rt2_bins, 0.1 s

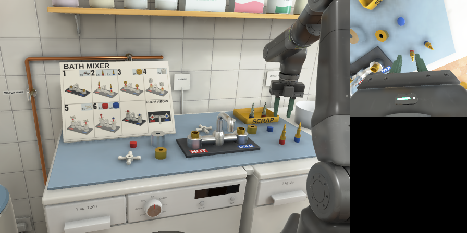R 317 -444 122, 0 0 -100, -90 -43 0, 36. Base. Camera 71 589 471, 54 -76 -36, -81 -59 3

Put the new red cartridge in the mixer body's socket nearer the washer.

0 122 133 126 128 128 128 172 128 128 128
